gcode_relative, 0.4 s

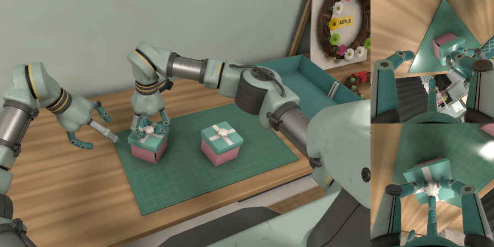R 606 -8 906, 0 -2 -100, -100 5 -1, 39, tips 0 -28 146, 24 14 147, -23 13 146. L 589 127 947, 0 -54 -84, 86 -43 27, 83, tips 0 50 147, 43 -25 146, -43 -25 147. Base. Camera -19 199 1540, 65 -34 -68, -41 -91 7

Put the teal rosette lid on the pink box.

T1 G91 G1 X-3.2 Y-6.2 Z41.6 A0.0 B0.0 C0.0 S83.5
T1 M100 (thumb) 0.0 -19.5 0.1
T1 M100 (index) 17.0 9.6 0.1
T1 M100 (middle) -16.7 9.6 0.1
T2 G91 G1 X0.0 Y0.0 Z0.0 A0.0 B0.0 C0.0 S84.0
